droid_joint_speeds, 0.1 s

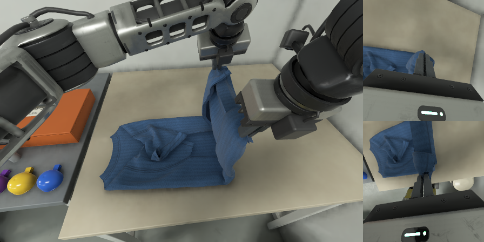R joints 80 44 -57 143 89 -106 88, 306 -126 688, 28 13 -95, 12 -99 -10, 4. L joints 91 -4 -79 70 58 -86 78, 551 -105 689, 53 -9 -85, 6 -99 14, 3. Torso joints 417. Base. Head 0 48. Camera 119 0 923, 67 0 -74, 0 -100 0

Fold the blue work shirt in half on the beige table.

[0.02, -0.19, -0.11, -0.05, -0.10, -0.02, 0.13, 0.95, -0.06, 0.16, -0.01, 0.19, -0.02, 0.00, 0.03, 1.00, 0.000, 0.000, 0.000, 0.00, 0.00, 0.00]
